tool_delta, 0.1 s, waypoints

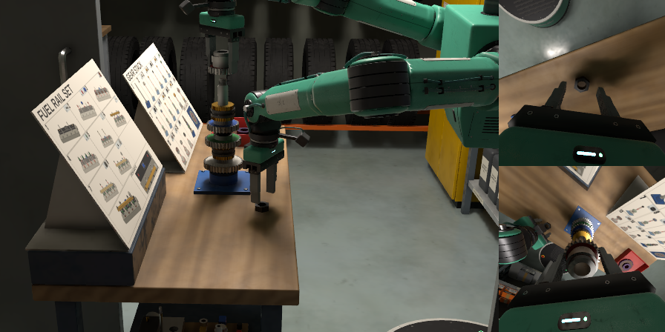R -62 352 1566, 1 100 -1, -68 1 73, 66. L 36 616 1413, 0 100 0, -51 0 -86, 60. Camera 1540, 0 36 93, 100 -1 0

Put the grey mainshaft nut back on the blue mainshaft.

R500499498499500500490 L500500499500500500500
